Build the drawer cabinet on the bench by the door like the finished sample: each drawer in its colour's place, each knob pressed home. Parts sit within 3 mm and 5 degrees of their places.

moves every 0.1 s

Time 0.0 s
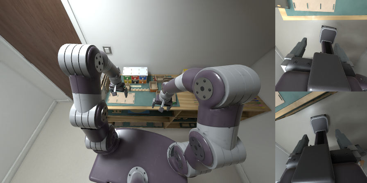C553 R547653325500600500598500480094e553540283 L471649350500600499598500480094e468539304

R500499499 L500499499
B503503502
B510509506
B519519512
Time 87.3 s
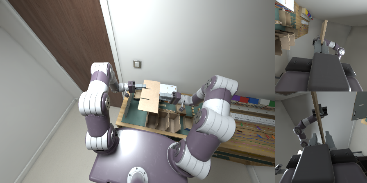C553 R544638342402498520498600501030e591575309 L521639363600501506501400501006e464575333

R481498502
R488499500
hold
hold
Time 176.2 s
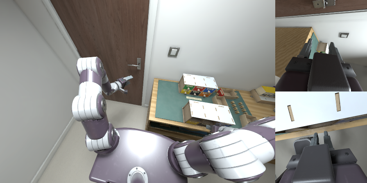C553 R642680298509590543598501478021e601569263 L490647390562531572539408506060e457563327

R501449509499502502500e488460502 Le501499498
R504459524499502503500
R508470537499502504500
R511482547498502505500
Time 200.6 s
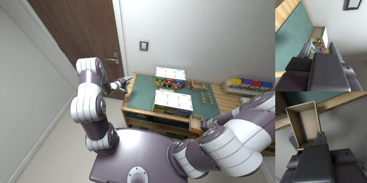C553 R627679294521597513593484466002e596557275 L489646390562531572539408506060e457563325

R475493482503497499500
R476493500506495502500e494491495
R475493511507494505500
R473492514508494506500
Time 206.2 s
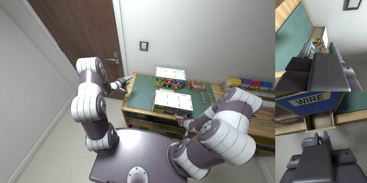C553 R596693314508589544598501480018e595572291 L490646390562531572539408506060e457563325

R504499521
R504499520
R504499519
R504499516
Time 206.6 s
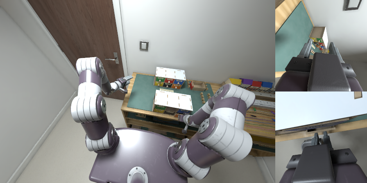C553 R598693323508589544598501480018e592572295 L490646390562531572539408506060e457563325

R502499511
R501499506
hold
R500499499
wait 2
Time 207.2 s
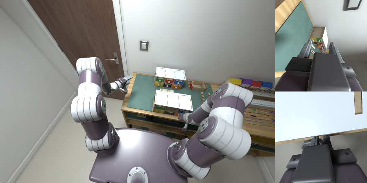C553 R599693325508589544598501480018e592572296 L489646390562531572539408506060e457563325

hold
R499499495
R498498491
R497493489500501502500
R496485490501502503500
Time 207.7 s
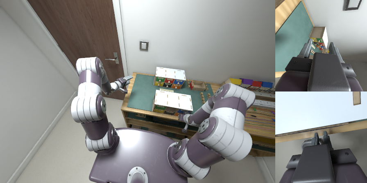C553 R598692322508589544598502479018e592571295 L489646390562531572539408506060e457563325

R495475492502502505500
R494467495503502506500
R495465497503502506500
R497468498502502505500
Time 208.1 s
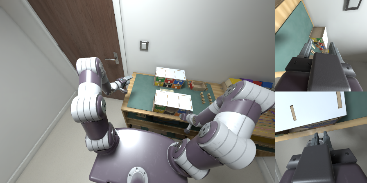C553 R596679320502588547597510477018e590559288 L490646390562531572539408506060e457563325

R500471500501502504500
R502474501
R503477503499500501500
R504480505498500500500
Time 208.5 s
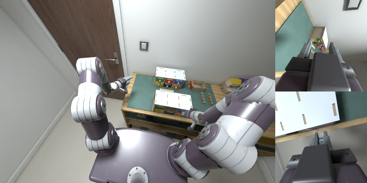C553 R596668321500588548596514475018e586549282 L490646390562531572539408506060e457563325

R505483507498499499500
R506484509499498498500
R507485511499498497500
R508485513499499496500
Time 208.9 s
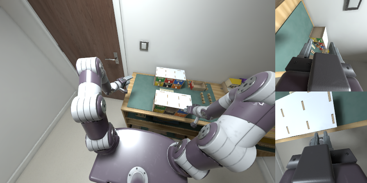C553 R599662325501589545597511476018e583544281 L490646390562531572539408506060e457563325

R508486514499498496500
R508487514500498495500
R508487514500498494500
R507487513500499495500
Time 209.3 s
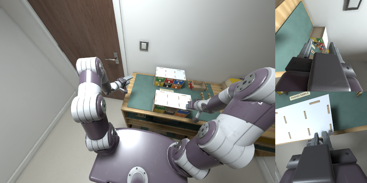C553 R602657331506589544598504479018e580542281 L489646390562531572539408506060e457563325

R504491509500499497500
R502496503
hold
hold
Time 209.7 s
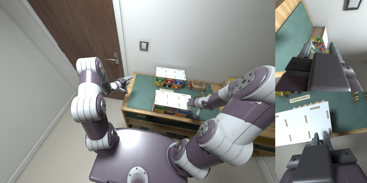C553 R603655333508589544598501480018e579541281 L489646390562531572539408506060e457563325

hold
hold
B500498500
B501494500
B502487500
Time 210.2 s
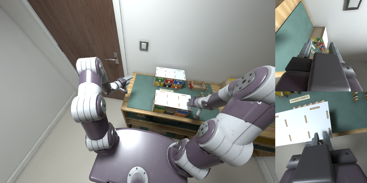C553 R604654333508589544598501480018e580541281 L490646390562531572539408506060e458563325

B502480500
B503472500
B504465500
B505459500
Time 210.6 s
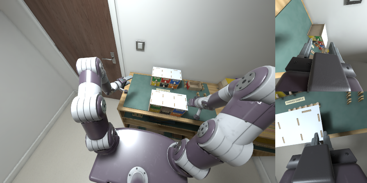C553 R604654333508589544598501480018e581541281 L490646390562531572539408506060e458563325

B506454500
B506449500
B507444500
B507439500
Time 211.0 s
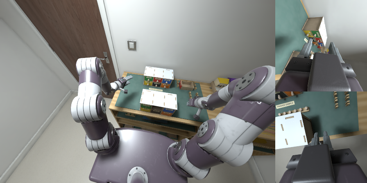C553 R604654333508589544598501480018e580541281 L490646390562531572539408506060e458563325

B508435500
B508432500
B508429500
B508427500
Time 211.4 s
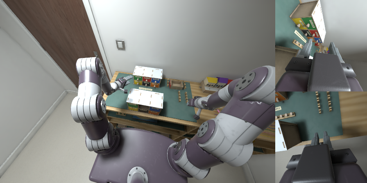C553 R604655333508589544598501480018e580541281 L490646390562531572539408506060e457563325

B509426500
B509427500
B509426500
B508427500
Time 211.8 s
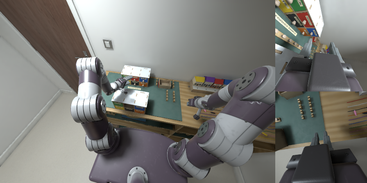C553 R603655333508589544598501480018e580541281 L490646390562531572539408506060e457563325

B508429500
B508432500
B508434500
B507438500
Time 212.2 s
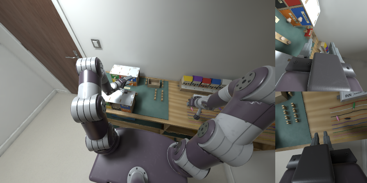C553 R603655333508589544598501480018e579541282 L489646390562531572539408506060e457563325

B507442500
B507447500
B506453500
B505458500
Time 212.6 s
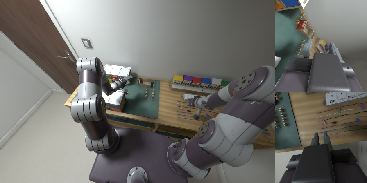C553 R603655333508589544598501480018e579541281 L489646390561532572540408506060e456563325

B504464500
B503471500
B502478500
B502485500
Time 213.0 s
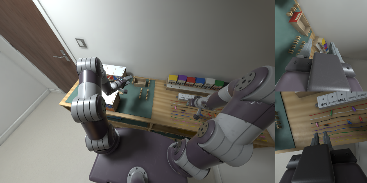C553 R603655333508589544598501480018e578541281 L489646390561532572540408506060e456563325

B501492500
hold
hold
hold
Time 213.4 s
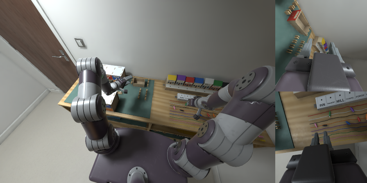C553 R603655333508589544598501480018e579541281 L489646390562531572539408506060e457563325

hold
hold
L503509507504500514460
L504518514507500527500
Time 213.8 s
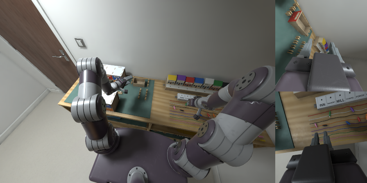C553 R603655333508589544598501480018e580541281 L490648391559534573546411504055e458563326

L504521517508501533500
L504520516507501534500
L504519515505502534500
L503518514503504533500
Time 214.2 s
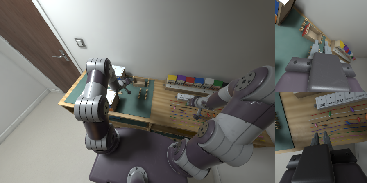C553 R603655333508589544598501480018e579541281 L492657398541551576582442495020e467564326

L502517513502505532500
L500516513501506531500
L499514512499507529500
L499514511497509528500
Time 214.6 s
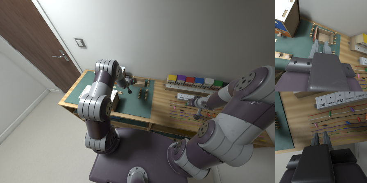C553 R603655333508589544598501480018e579541281 L492664404522564574597483485020e474567328

L502512509495511524500
L506511507494514521500
L507509507494516518500
L506508507494518517500
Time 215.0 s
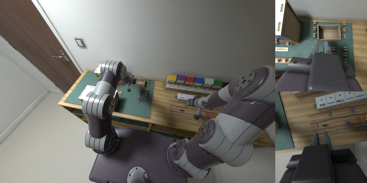C553 R603655333508589544598501480018e579541281 L494669408514575565593512466020e478570330

L503508506493518517500
L501508505493518516500
L501507505493519515500
L502507505493520514500
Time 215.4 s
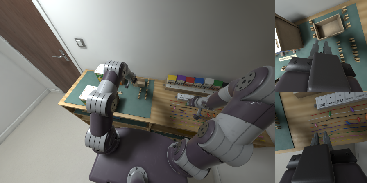C553 R603655333508589544598501480018e579541281 L495673411511584553576527440020e479573334

L502507505493520513500
L500507505493521513500
L497507505493521512500
L496507505494522511500
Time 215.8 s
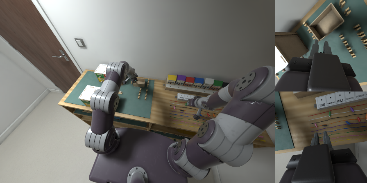C553 R603655333508589544598501480018e579541281 L495677414509591540548531418020e480578338

L498508505494523508500
L501508505494524503500
L508508504496526497500
L514507503498527492500
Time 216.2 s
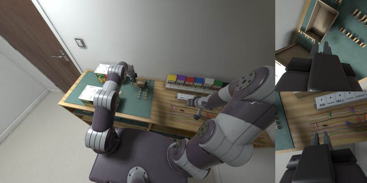C553 R603655333508589544598501480018e579541281 L496680416516595528514526404020e478586343

L513507502500526489500
L509506502501524489500
L504504501502515493500
hold
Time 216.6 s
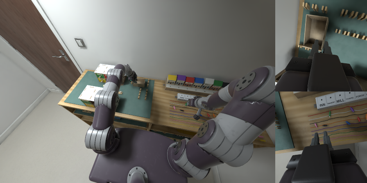C553 R603655333508589544598501480018e579541281 L501683417536591519487526404020e474595346

hold
L500498498
L499501498
L493511497
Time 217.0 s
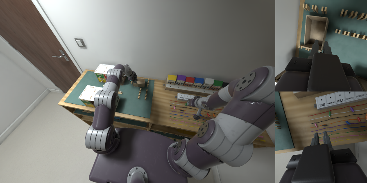C553 R603655333508589544598501480018e579541281 L501683417537591520486526404020e473595346

L489522496
L495525498
L503523501
L505514502500500500500
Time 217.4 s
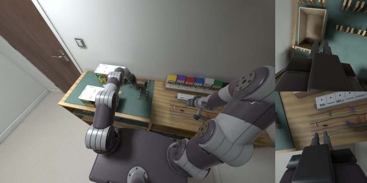C553 R603654333508589544598501480018e580541281 L499693416537591520486526404020e473602347

hold
hold
L499498499500500500480
hold
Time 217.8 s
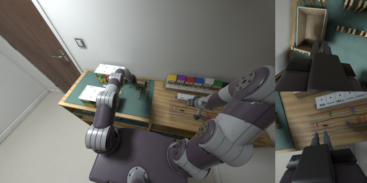C553 R603655333508589544598501480018e579541281 L499694417537591519486526404007e473604348

hold
L500499499
hold
hold
L500494499
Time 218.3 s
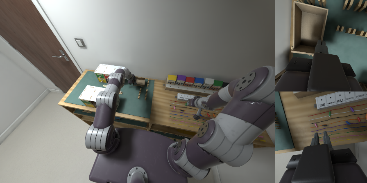C553 R603655333508589544598501480018e579541281 L499695417536591519486526404002e473604348

L499488497
L497483491498498498500e497480499
L494480481495496497500e495473496
L490477468491493495500e491466492
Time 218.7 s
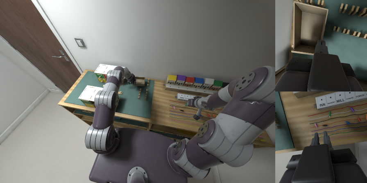C553 R603655333508589544598501480018e579541281 L498689413538591517490523403002e472596346

L486478456487490494500e488462488
Re501500501 L484480448485489493500e486462487
L483484445485489494500
L482487444486489494500
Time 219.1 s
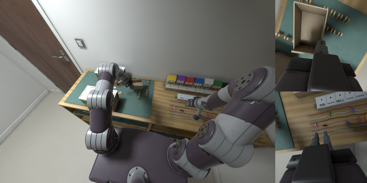C553 R603655333508589544598501480018e580542281 L492682393544590507507505400002e466580341

L482490443486488495500
L482492442486488495500
L483493442487488495500
L483494442488488496500
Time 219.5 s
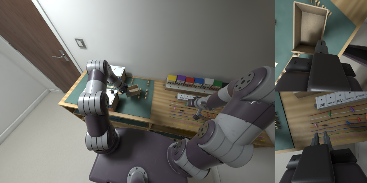C553 R603655333508589544598501480018e580542282 L485678370550587499524485404002e460570332

L483495442488488497500
L484495442488488497500
L485495443489488497500
L484496442490487498500
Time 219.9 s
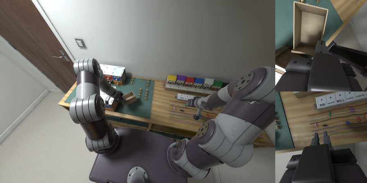C553 R603655333508589544598501480018e580542282 L479676346554584496540470413002e453563323

L484497442490486499500
Re500500499 L481498443491485501500e480490479
L478500446492484503500
L473501449493483505500
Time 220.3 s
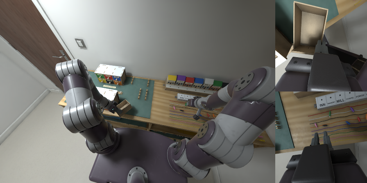C553 R603655333508589544598501480018e580542282 L471675323555584498558460429002e445559313

L468502453494481507500
L464502459495480510500
L460502467497480512500
L452502484501480514500
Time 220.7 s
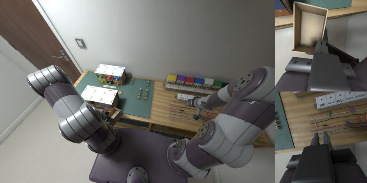C553 R604655333508589544598501480018e580542282 L457676307543590508580466451002e436555298

L445501500504481515500
L442499513506483515500
L440497522508485515500
L442495528509488514500e503502492
